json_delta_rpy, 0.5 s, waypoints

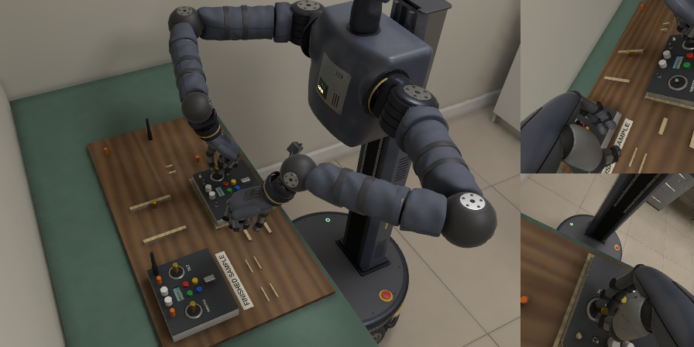R 423 -54 73, 30 -7 -95, -93 22 -31, 6, tips 15 36 124, 24 56 125, 6 58 125, -10 40 59, -21 39 54. L 456 214 138, 0 0 -100, -81 59 0, 23, tips 15 -28 125, 23 -66 126, 7 -66 125, -10 -40 66, -22 -39 60. Base. Camera 764 894 1018, -32 -64 -69, -90 44 1

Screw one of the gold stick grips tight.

{"right": {"position": {"x": 0.8, "y": -0.2, "z": -0.1}, "rotation": {"roll": -0.1, "pitch": 0.0, "yaw": -62.9}, "grip": 0.00, "thumb": {"thumb_x": 0.6, "thumb_y": 7.2, "thumb_z": -2.1}, "index": {"index_x": -1.5, "index_y": -3.1, "index_z": -1.3}, "middle": {"middle_x": -0.4, "middle_y": -4.7, "middle_z": -1.8}, "ring": {"ring_x": 0.0, "ring_y": 0.9, "ring_z": -1.6}, "little": {"little_x": 0.0, "little_y": 1.0, "little_z": -1.3}}, "left": {"position": {"x": 0.0, "y": -0.2, "z": 0.2}, "grip": 0.23, "thumb": {"thumb_x": 0.0, "thumb_y": -0.1, "thumb_z": 0.0}, "index": {"index_x": 0.0, "index_y": -0.7, "index_z": 0.1}, "middle": {"middle_x": -0.1, "middle_y": -0.9, "middle_z": 0.0}, "ring": {"ring_x": -0.1, "ring_y": 0.0, "ring_z": -0.6}, "little": {"little_x": 0.2, "little_y": 0.0, "little_z": 0.1}}}
